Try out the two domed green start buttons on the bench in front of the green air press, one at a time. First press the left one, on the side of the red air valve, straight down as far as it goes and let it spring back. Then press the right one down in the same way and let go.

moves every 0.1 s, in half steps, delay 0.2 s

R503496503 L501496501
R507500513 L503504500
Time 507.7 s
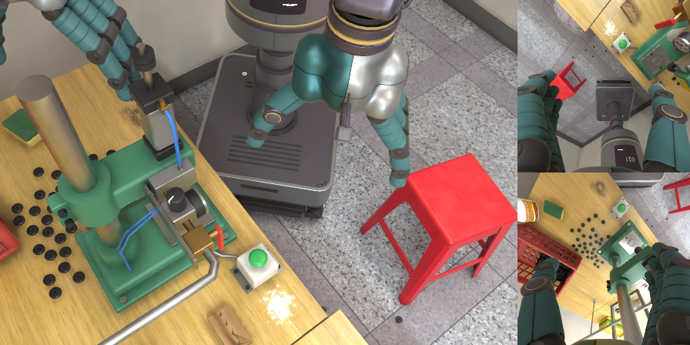C557 R424639397500600500599500483202t500381732i537616735m500616735r463616735e429498495 L535653366500600500401500517202t500620732i537383734m500383734r463383734e563504455

R515508530500498500500 L503514494500498500500
R528520550501496501500 L505528487500496500500
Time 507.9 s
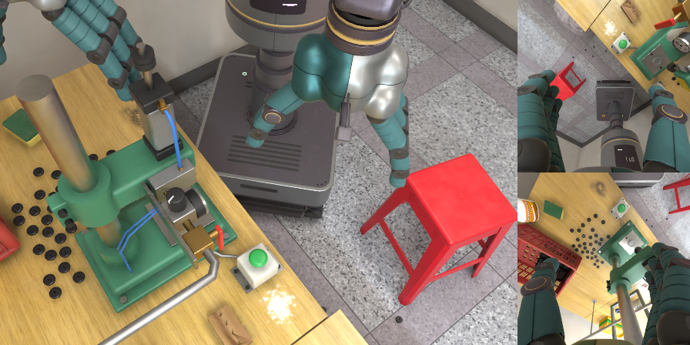C557 R424639397500600500599500483202t500381732i537616735m500616735r463616735e429498495 L535653366500600500401500517202t500620732i537383734m500383734r463383734e563504455

R540530566503496500500 L506536483499496501500
R554538573504494499500 L508544479499494501500
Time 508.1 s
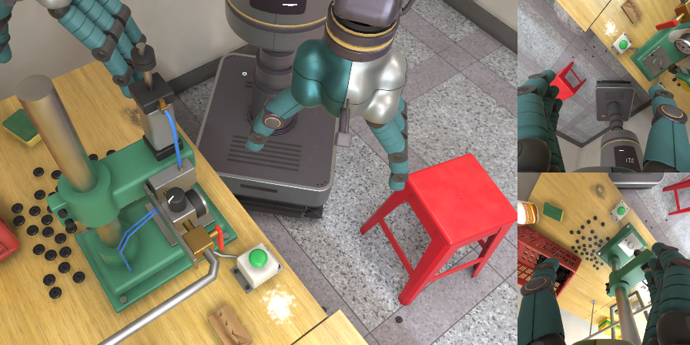C557 R425641401500600501599500484202t500381732i537616735m500616735r463616735e429497496 L535655365500600501401500516202t500620732i537383734m500383734r463383734e562505454

R560542573504494499500 L508548479499494501500
R568548567504494499500 L506550478497494500500
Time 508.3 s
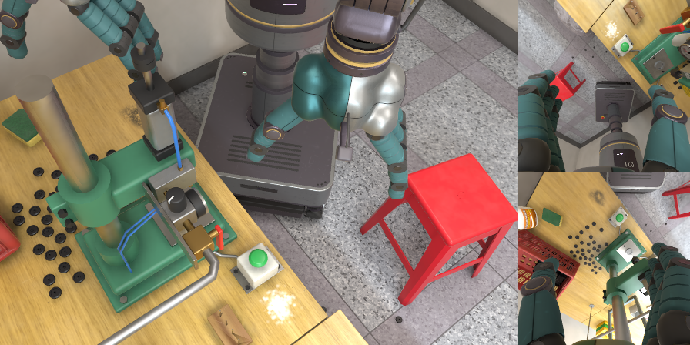C557 R430645408500600501599501485202t500381732i537616735m500616735r463616735e430495499 L535660362500600501401500514202t500620732i537383734m500383734r463383734e561508451

R573552561504494499500 L505550479497494500500
R575554551506492500500 L504550480497494500500
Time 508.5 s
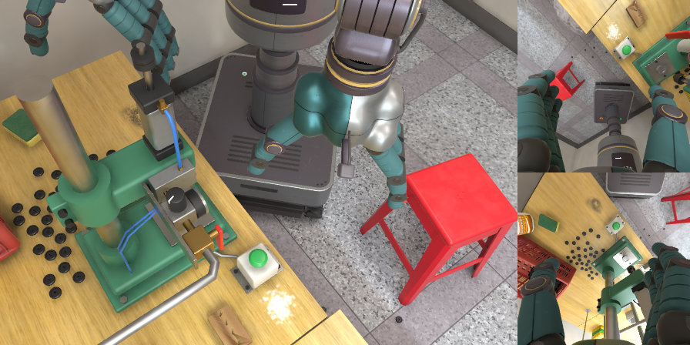C557 R436650415499600502599501488202t500381732i537616735m500616735r463616735e431493501 L536665360500600501401500512202t500620732i537383734m500383734r463383734e560512448

R576558544507494499500 L506550480497494500500
R579562535506494497500 L506552480499494501500
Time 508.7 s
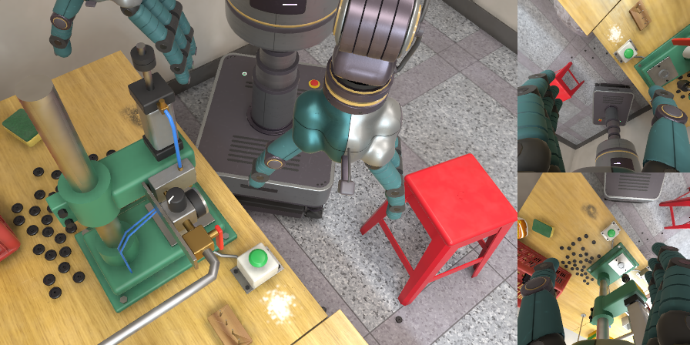C557 R444656421499600503599501490202t500381732i537616735m500616735r463616735e432493500 L536671357500600501400500509202t500620732i537383734m500383734r463383734e559516445

R581564528503494497500 L505552482499494501500
R580566521503494497500 L505552485496494501500
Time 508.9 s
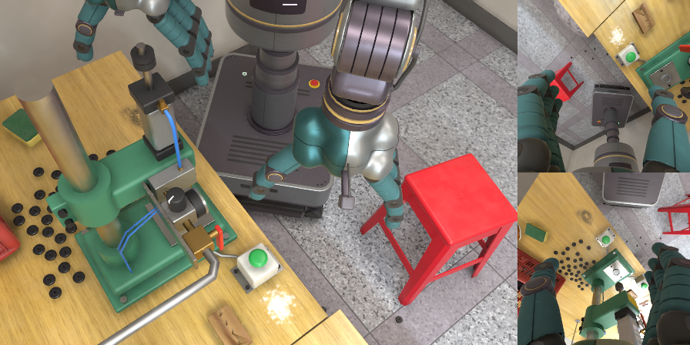C557 R452663426499600506600502492202t500381732i537616735m500616735r463616735e435494496 L537677355501600501400501507202t500620732i537383734m500383734r463383734e558520442

R579568514504494499500 L505550485496494501500
R575572507504492499500 L503552486497494500500
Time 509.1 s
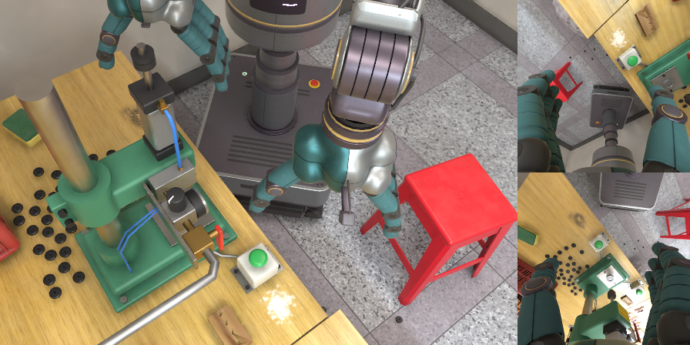C557 R461670428499600507600501494202t500381732i537616735m500616735r463616735e438496491 L537683353500600502400500505202t500620732i537383734m500383734r463383734e557525438

R574576500503492497500 L503552486497494500500
R565580494503494497500 L503554492497494500500
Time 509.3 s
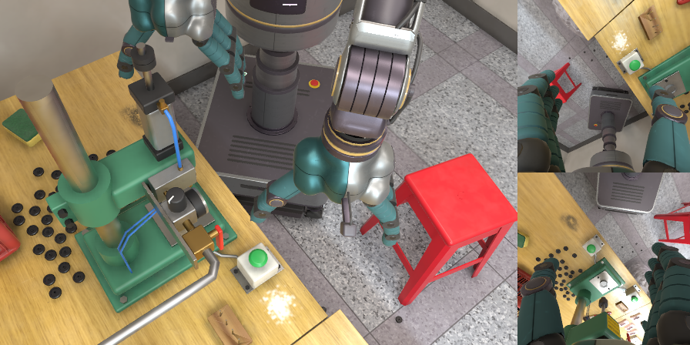C557 R467676429499600508600502496202t500381732i537616735m500616735r463616735e443499484 L537687352500600501400500503202t500620732i537383734m500383734r463383734e557529436

R556580489502494496500 L503550492497494500500
R540574487500494497500 L502544496497494500500
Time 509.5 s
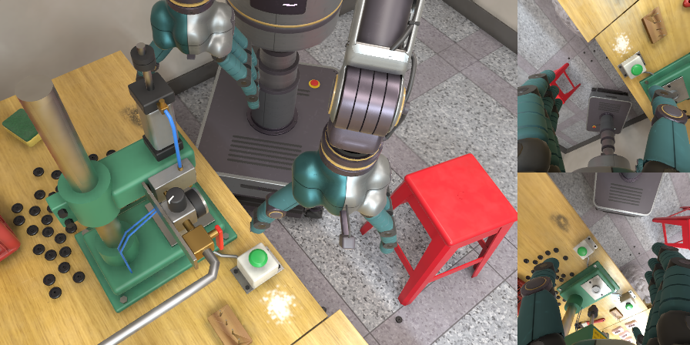C557 R476687429498599510600502500202t500381732i537616735m500616735r463616735e448505475 L538695350500600501400500500202t500620732i537383734m500383734r463383734e555534434

R522566488500496497500 L501536499
R507550493 L500526500499498501500
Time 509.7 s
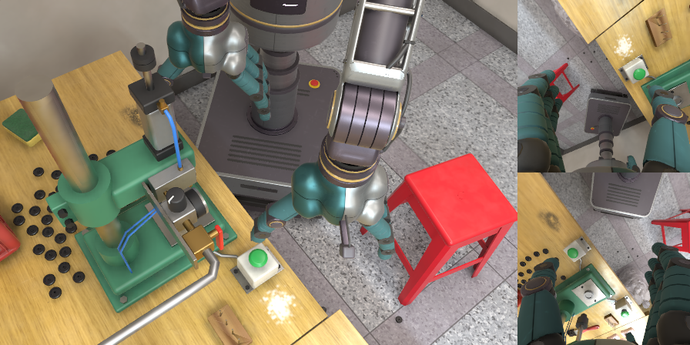C557 R482696427499599512600501502202t500381732i537616735m500616735r463616735e452511467 L538701349500600501400500498202t500620732i537383734m500383734r463383734e555538432

R497534494497498497500 L500516500499498501500
R494516497 L500506503
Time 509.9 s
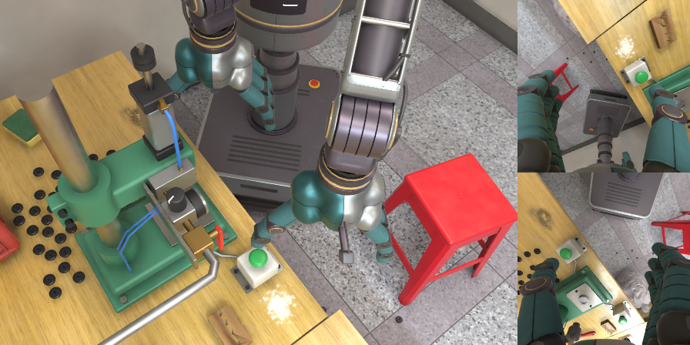C557 R484703426499599513600501503202t500381732i537616735m500616735r463616735e455517461 L538705348500600500400500497202t500620732i537383734m500383734r463383734e554541430

R497504500
L500498503
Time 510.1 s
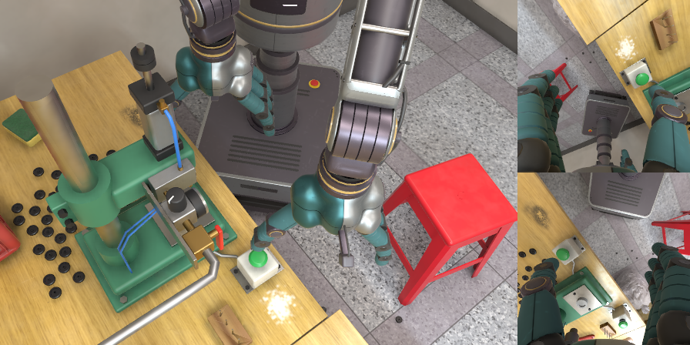C557 R483706425499599513600501504202t500381732i537616735m500616735r463616735e455521459 L538706348499600500400500496202t500620732i537383734m500383734r463383734e554543429

hold
hold
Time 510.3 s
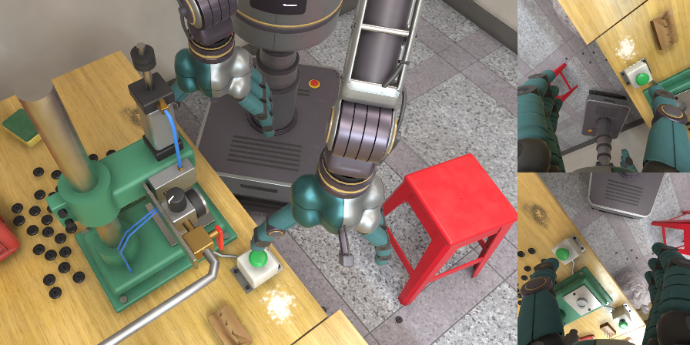C557 R483707425499599512600500504202t500381732i537616735m500616735r463616735e455522458 L538706348499600500400499496202t500620732i537383734m500383734r463383734e554543429

hold
L500494503
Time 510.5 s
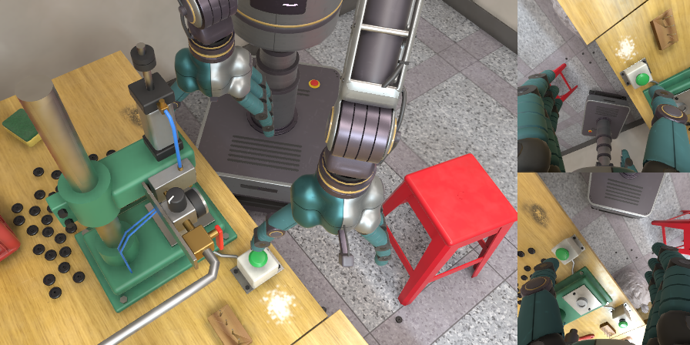C557 R483707425500599512600500504202t500381732i537616735m500616735r463616735e455521459 L538707348500600500400500496202t500620732i537383734m500383734r463383734e554543429

R498494504 L500492506
hold
R500494503
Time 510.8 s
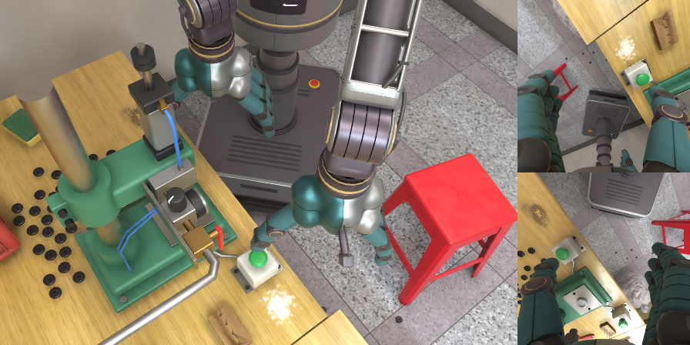C557 R483707425500599512600500504202t500381732i537616735m500616735r463616735e455521459 L538707348500600500400500496202t500620732i537383734m500383734r463383734e554543429

hold
hold
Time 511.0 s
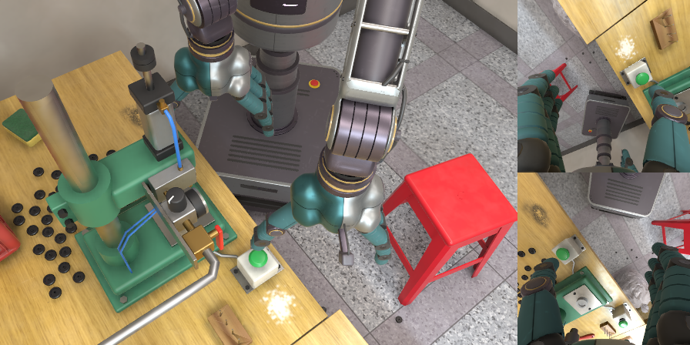C557 R483706425500599512600500504202t500381732i537616735m500616735r463616735e455521459 L538706349499600500400499496202t500620732i537383734m500383734r463383734e554542430

L501500501
L501514501
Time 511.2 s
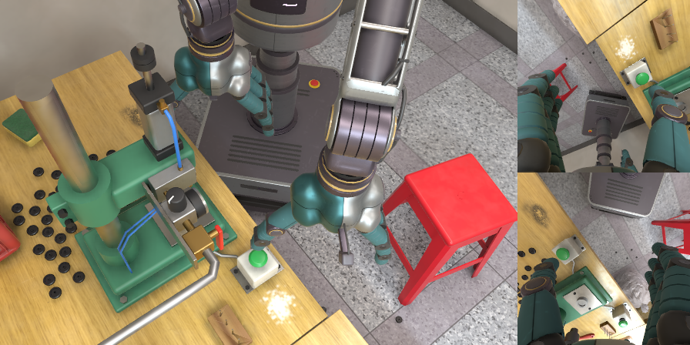C557 R483706425500599512600500504202t500381732i537616735m500616735r463616735e455521459 L538706348500600500400500496202t500620732i537383734m500383734r463383734e554542430

L500530500
L500540500
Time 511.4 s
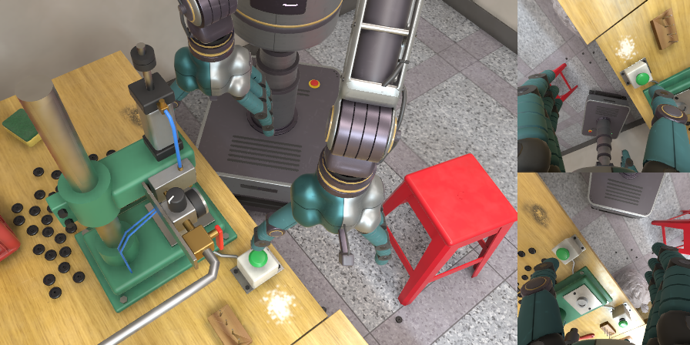C557 R483706425500599512600500504202t500381732i537616735m500616735r463616735e455521459 L538707348500600500400500496202t500620732i537383734m500383734r463383734e554543430

L501540499
L500534500
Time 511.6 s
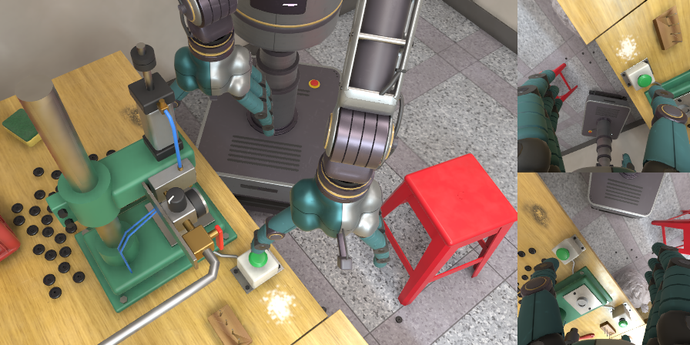C557 R483706425500599512600500504202t500381732i537616735m500616735r463616735e455521459 L538711348500600500400500496202t500620732i537383734m500383734r463383734e554545428

L500530503
L501526504
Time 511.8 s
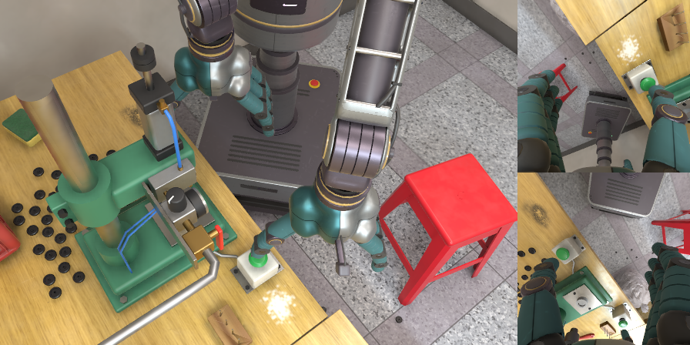C557 R483706425500599512600500504202t500381732i537616735m500616735r463616735e455521459 L538716348500600501400500496202t500620732i537383734m500383734r463383734e554549427

L504524504
L506522503
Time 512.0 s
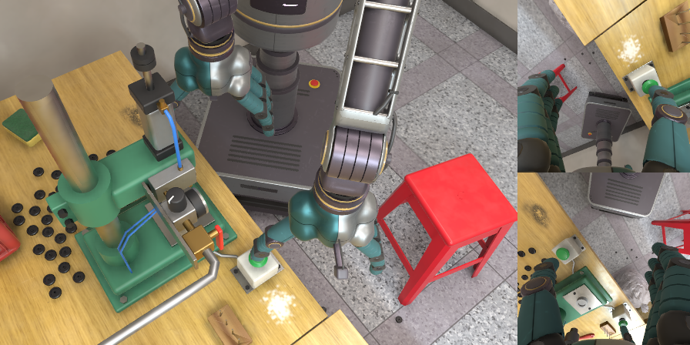C557 R483706425500599512600500504202t500381732i537616735m500616735r463616735e455521459 L538719348500600500400500496202t500620732i537383734m500383734r463383734e553552426

L504522504
L505522506t500498501
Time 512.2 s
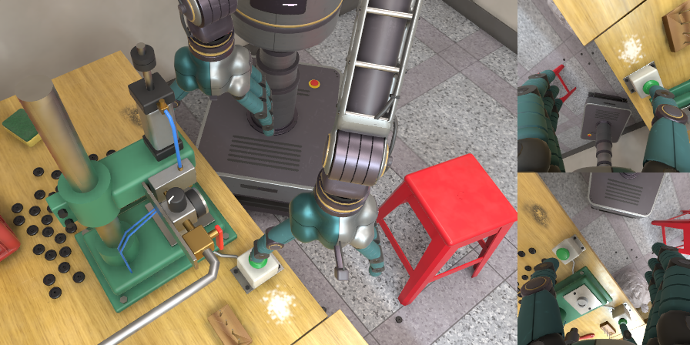C557 R483706425500599512600500504202t500381732i537616735m500616735r463616735e455521459 L539721348498600500400498496202t500621731i537383734m500383734r463383734e554553426

L504520507500498492500
L503518506t500496502
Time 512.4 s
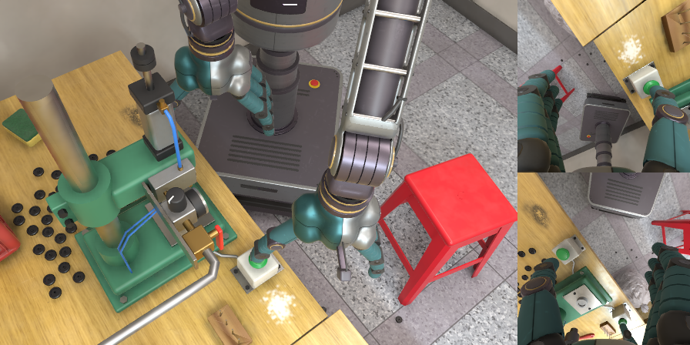C557 R483706425499599512600500504202t500381732i537616735m500616735r463616735e455521459 L539722348496600499400496497202t500622731i537383734m500383734r463383734e556554425

L501516507t500494503
hold
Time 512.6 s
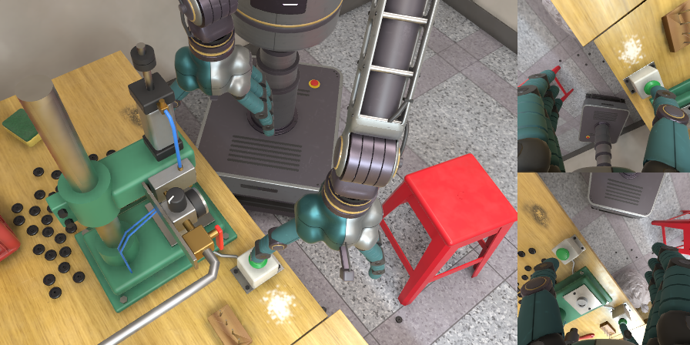C557 R483706425499599512600500504202t500381732i537616735m500616735r463616735e455521459 L539723348494600499400494496202t500623730i537383734m500383734r463383734e558554425

Lt500493503
Lt500492503
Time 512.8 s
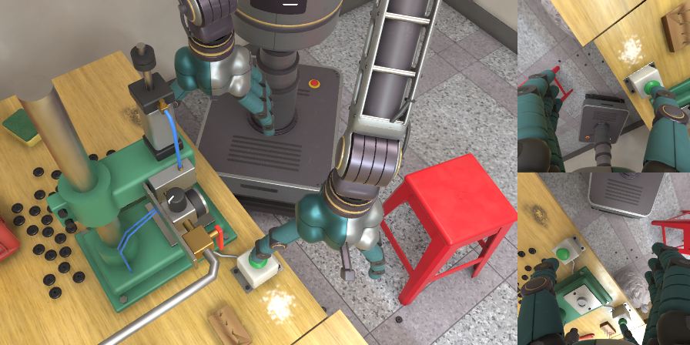C557 R483706425499599512600500504202t500381732i537616735m500616735r463616735e455521459 L539723348494600499400494497202t500623730i537383734m500383734r463383734e559554424

hold
L503510506t500492504
R499500501 L503492506t500492504
R499502501 L501470507t500491504
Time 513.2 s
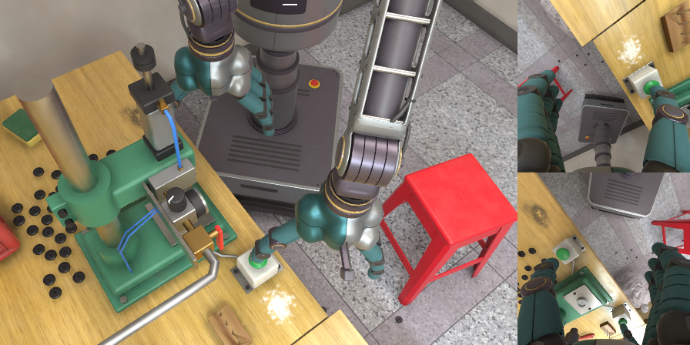C557 R483706425499599512600500504202t500381732i537616735m500616735r463616735e455521459 L539723348493600499400493497202t500622731i537383734m500383734r463383734e559554424

R500508503 L503442509
R498512504 L505420512
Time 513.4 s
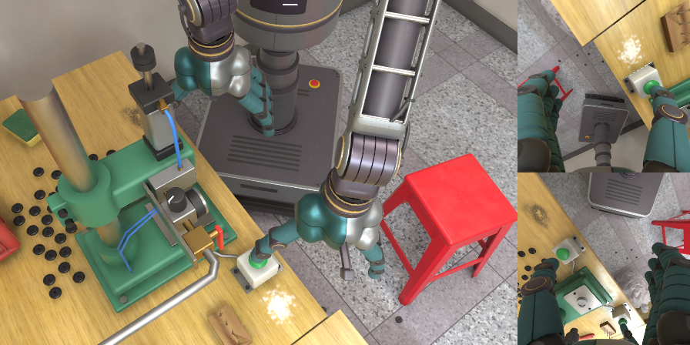C557 R483706425499599512600500504202t500381732i537616735m500616735r463616735e455521459 L539722348494600499400494496202t500621731i537383734m500383734r463383734e559553425

R498520504 L511406515t500501499
R498526504 L518404519t500505498
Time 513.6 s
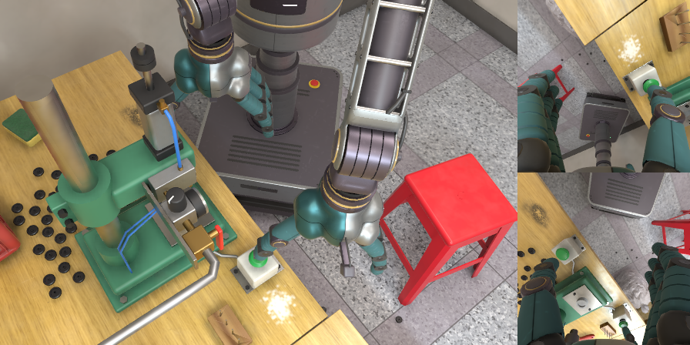C557 R483707425500599512600500504202t500381732i537616735m500616735r463616735e455522458 L539719348496600499400496496202t500617733i537383734m500383734r463383734e556549427

R500532503 L529412525
R500534503 L537422531
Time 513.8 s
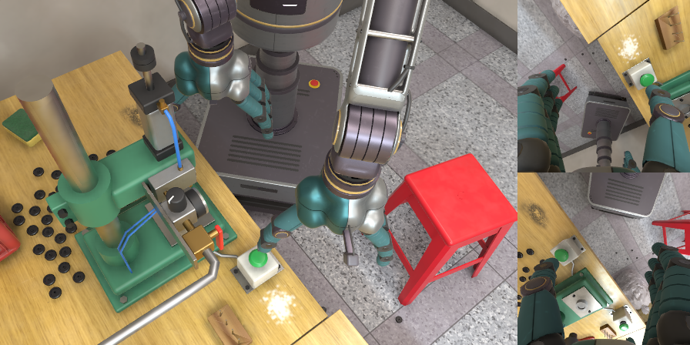C557 R483710425500599512600500504202t500381732i537616735m500616735r463616735e455523457 L541708350499600499400499496202t500614734i537383734m500383734r463383734e556541430

R500530500 L537438531t500502499
R500526503 L536450527
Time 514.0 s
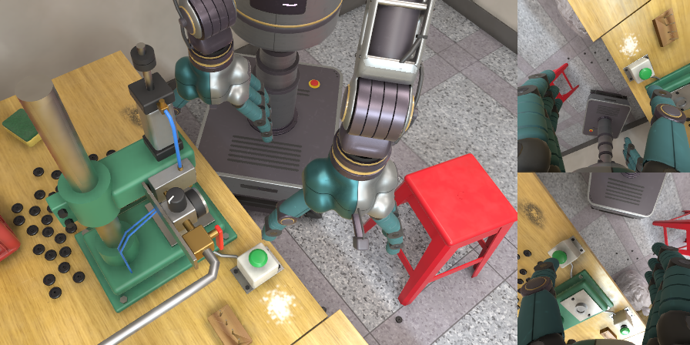C557 R483713425500599513600500504202t500381732i537616735m500616735r463616735e456526455 L543699352499600498400499496202t500617733i537383734m500383734r463383734e557533434

R501522501 L528466521
R503522503 L519478515
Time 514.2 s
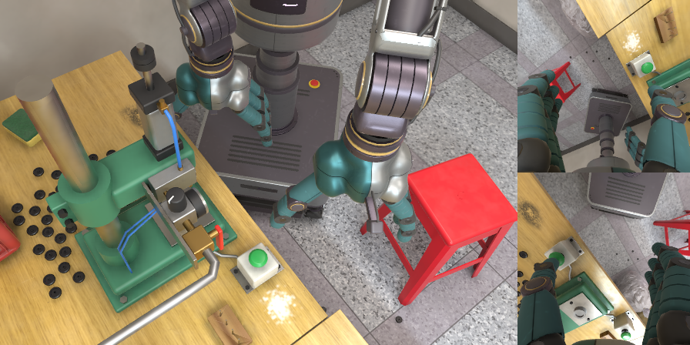C557 R483717425499599513600500504202t500381732i537616735m500616735r463616735e457529453 L547692355499600498400499496202t500618733i537383734m500383734r463383734e560527437

R504522504 L508490509
R504520504
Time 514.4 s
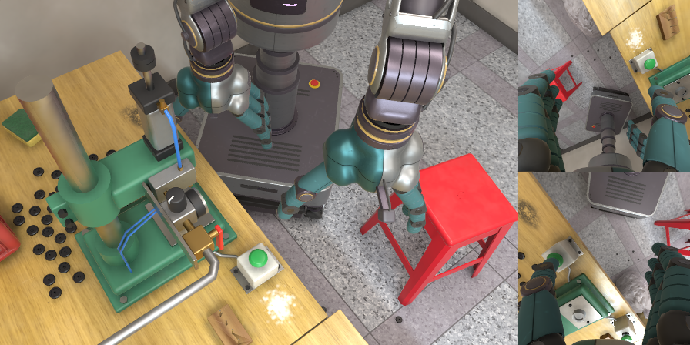C557 R483720425499599512600500504202t500380732i537616735m500616735r463616735e458531452 L550688357499600498400499496202t500619732i537383734m500383734r463383734e562523439

R504518504t500502501
R503516506 L499496501
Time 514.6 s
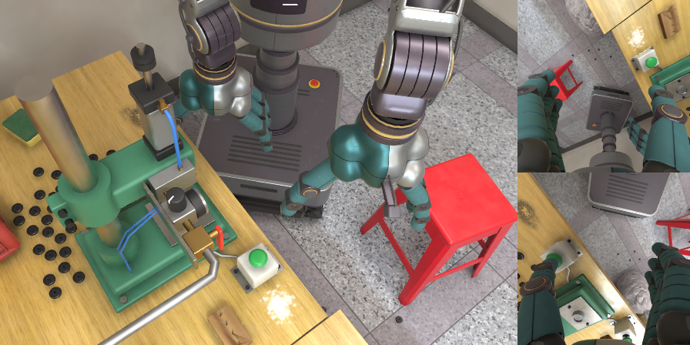C557 R483721425497599512600502503202t500379731i537616735m500616735r463616735e461532451 L552687358500600499400500496202t500619732i537383734m500383734r463383734e563522439

R501514507t500505502
R501512507t500506503
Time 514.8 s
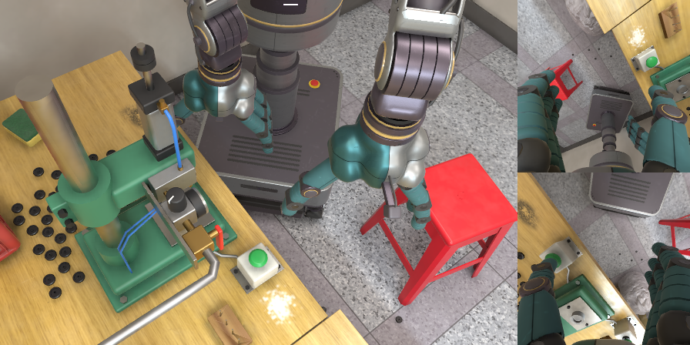C557 R484722425495599512600505503202t500377730i537616735m500616735r463616735e465532450 L552688358500600500400500496202t500619732i537383734m500383734r463383734e562523439

Rt500507503
Rt500508504
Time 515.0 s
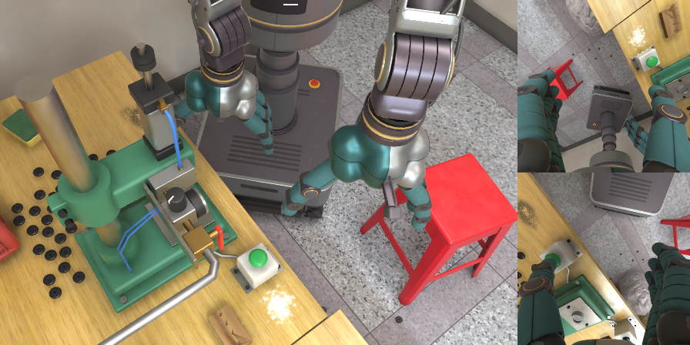C557 R484723425494599512600506503202t500376730i537616735m500616735r463616735e467532450 L552688358500600500400500496202t500619732i537383734m500383734r463383734e562523439

Rt500509504
Rt500510504
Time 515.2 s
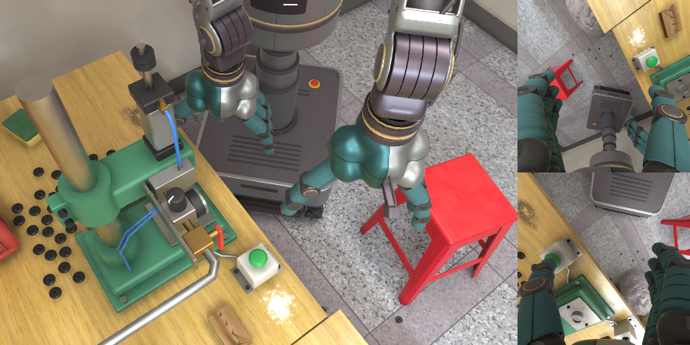C557 R484723425493599511600506503202t500376730i537616735m500616735r463616735e468532450 L552688358500600500400500496202t500619732i537383734m500383734r463383734e562523439

R500508506t500510504
R500490506t500511504
R501468507t500511504
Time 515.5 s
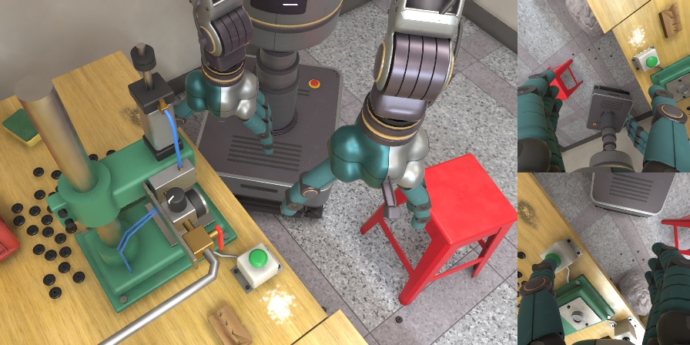C557 R484723425493599511600506503202t500377731i537616735m500616735r463616735e468532450 L552688358500600500400500496202t500619732i537383734m500383734r463383734e562523439

R501442510t500510504
R504422513
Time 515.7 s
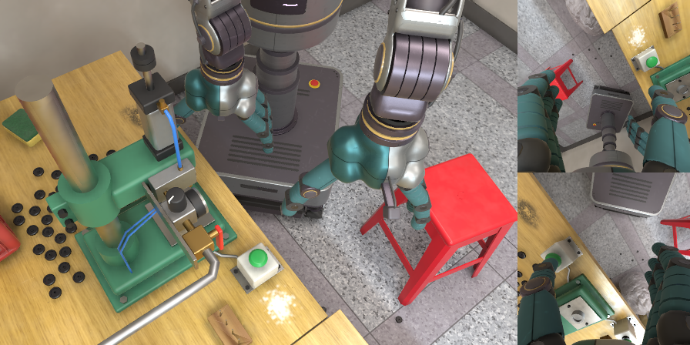C557 R484721425494599512600505504202t500381732i537616735m500616735r463616735e467531450 L552688358500600500400500496202t500619732i537383734m500383734r463383734e562523439

R509408516t500496499
R519406520t500493498
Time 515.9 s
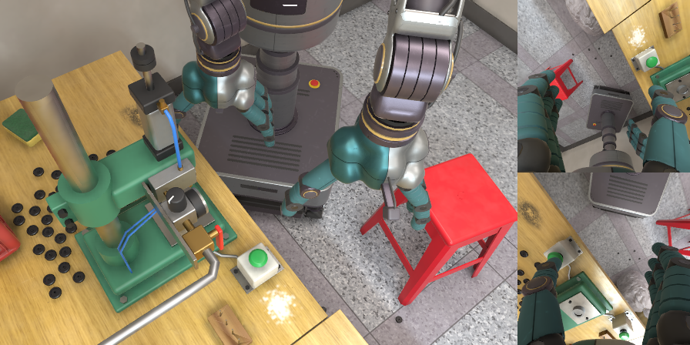C557 R484715426497599511600502504201t500387734i537616735m500616735r463616735e462527453 L552688358500600500400500496202t500619732i537383734m500383734r463383734e562523439

R530414527t500493497
R537424531
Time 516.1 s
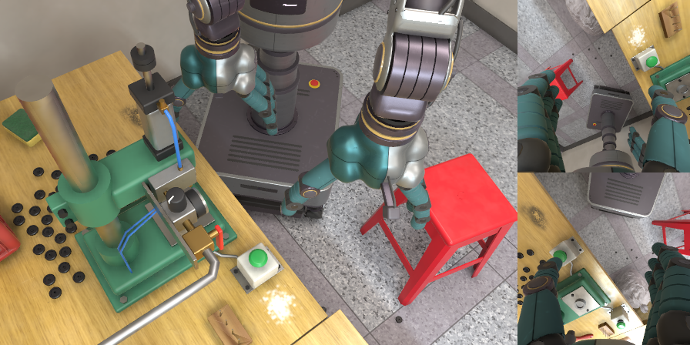C557 R486705428499599511600501504202t500386734i537616735m500616735r463616735e458520459 L551687358500600500400500496202t500619732i537383734m500383734r463383734e562523439

R539440532
R534454528
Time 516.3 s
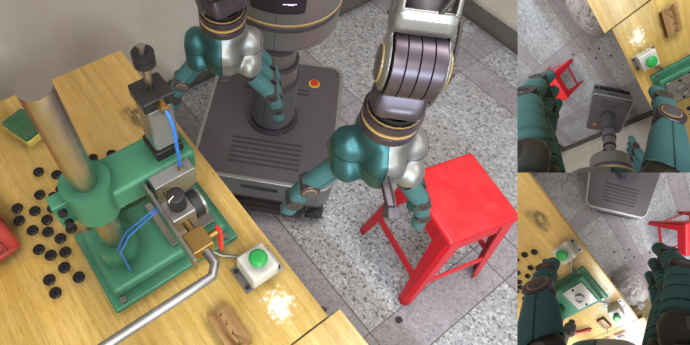C557 R489696430499599511600500504202t500382733i537616735m500616735r463616735e457513464 L552687358500600500400500496202t500619732i537383734m500383734r463383734e562523439

R525468523
R518478516
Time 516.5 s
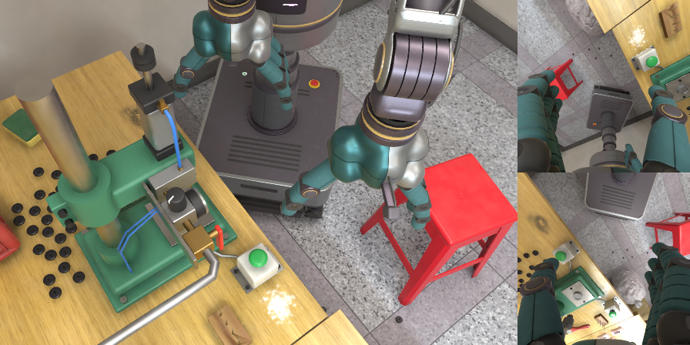C557 R493691433499599511600500504202t500381732i537616735m500616735r463616735e459509468 L552687358500600500400500496202t500619732i537383734m500383734r463383734e562523439

hold
hold
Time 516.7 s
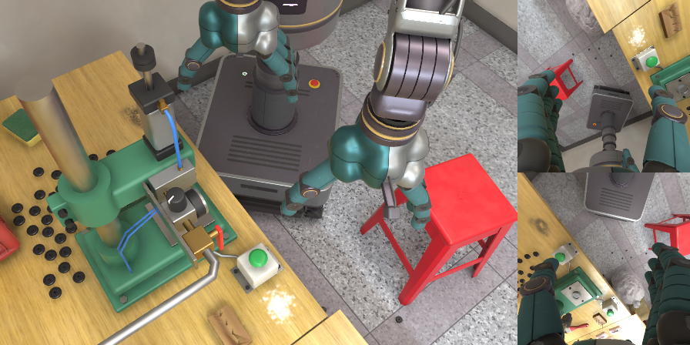C557 R496688435499599511600500504202t500381732i537616735m500616735r463616735e460506470 L552688358500600500400500496202t500619732i537383734m500383734r463383734e562523439

hold
R500496503
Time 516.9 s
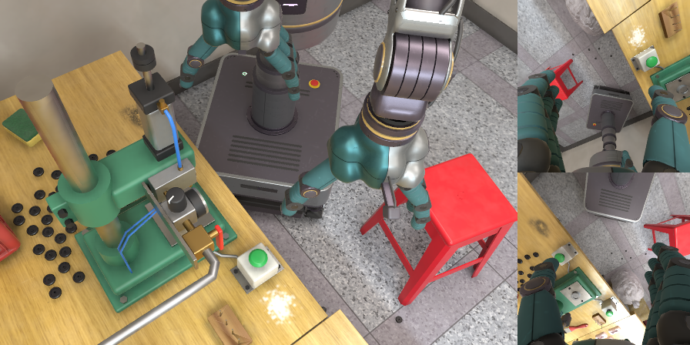C557 R496687436499599511600500504202t500381732i537616735m500616735r463616735e460505471 L552688358500600500400500496202t500619732i537383734m500383734r463383734e562523439

hold
hold
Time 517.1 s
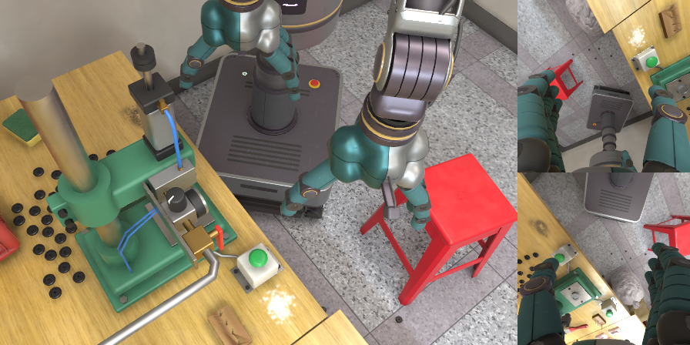C557 R496688436499599512600500504202t500381732i537616735m500616735r463616735e460506471 L552688358500600500400500496202t500619732i537383734m500383734r463383734e562523439

hold
hold
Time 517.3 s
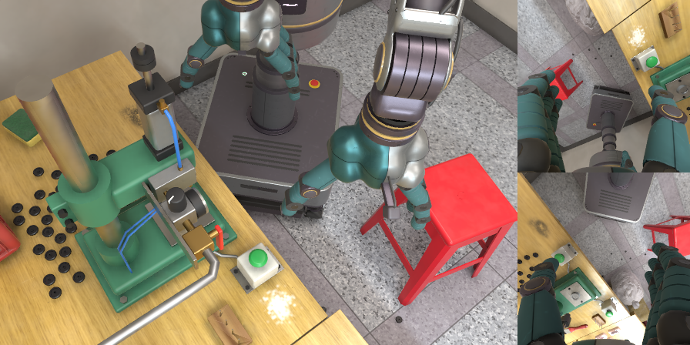C557 R496687436499599512600500504202t500381732i537616735m500616735r463616735e460506471 L552688358500600500400500496202t500619732i537383734m500383734r463383734e562523439

hold
hold
